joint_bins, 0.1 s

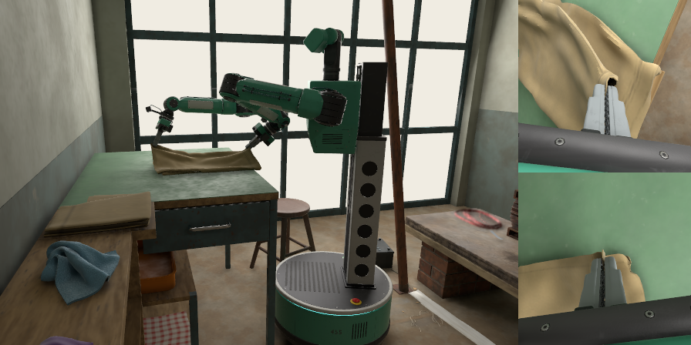R joints 84 7 -75 38 85 -66 3, 869 -34 906, 32 36 -88, 45 -87 -19, 3. L joints 102 -11 -110 117 -124 100 66, 427 -116 885, 74 7 -67, -59 -40 -70, 2. Torso joints 549. Base. Camera 203 1714 1225, 9 -97 -25, -100 -10 1

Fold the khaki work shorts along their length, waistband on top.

128 127 128 125 128 128 127 5 129 126 128 129 127 128 127 0 128 128 128 128
